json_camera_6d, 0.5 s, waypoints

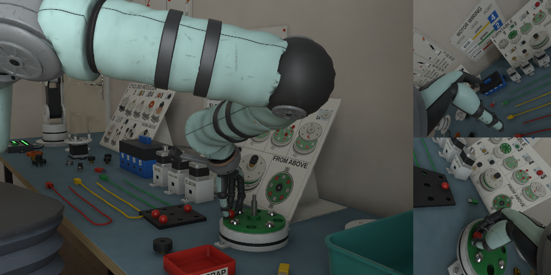R 47 147 896, 0 99 15, 52 -13 84, 12, tips 12 25 105, 21 49 106, 5 51 105. L -337 -212 1157, 0 99 15, -64 11 -76, 81, tips 13 10 103, 18 -89 104, 3 -90 105. Base. Camera 339, 0 -99 -16
{"right": {"position": [0.047, 0.147, 0.896], "rotation": [-0.855, -0.083, 0.512, 0.519, -0.130, 0.845], "gripper": 0.012, "thumb": [0.012, 0.025, 0.105], "index": [0.021, 0.049, 0.106], "middle": [0.005, 0.051, 0.105]}, "left": {"position": [-0.337, -0.212, 1.157], "rotation": [0.765, 0.102, -0.636, -0.644, 0.114, -0.757], "gripper": 0.081, "thumb": [0.013, 0.010, 0.103], "index": [0.018, -0.089, 0.104], "middle": [0.003, -0.090, 0.105]}, "base": [0.000, 0.000, 0.000]}

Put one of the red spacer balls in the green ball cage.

{"right": {"position": [0.046, 0.144, 0.895], "rotation": [-0.855, -0.083, 0.512, 0.519, -0.130, 0.845], "gripper": 0.013, "thumb": [0.012, 0.024, 0.105], "index": [0.021, 0.050, 0.106], "middle": [0.005, 0.052, 0.105]}, "left": {"position": [-0.337, -0.212, 1.157], "rotation": [0.765, 0.101, -0.636, -0.644, 0.114, -0.757], "gripper": 0.081, "thumb": [0.013, 0.010, 0.103], "index": [0.018, -0.089, 0.104], "middle": [0.003, -0.090, 0.105]}, "base": [0.000, 0.000, 0.000]}
